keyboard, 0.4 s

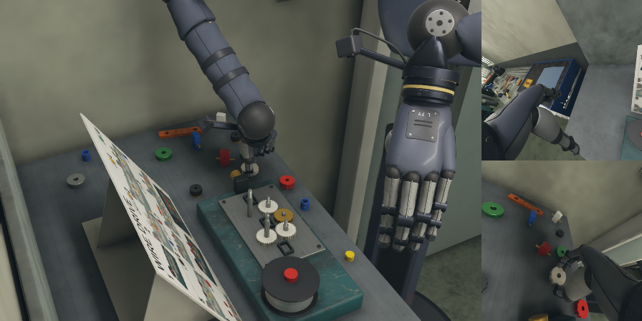R 24 828 1027, 0 100 -1, 7 1 100, 31, tips 15 24 124, 25 70 126, 6 69 125, -10 40 58, -21 39 53. L 194 501 539, 0 100 0, 26 0 97, 96, tips 15 12 123, 21 -106 124, 4 -106 125, -13 -107 122, -28 -104 102. Camera 1739, 0 62 78, 100 0 0

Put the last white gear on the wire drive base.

R> a1 r66 s44 x15
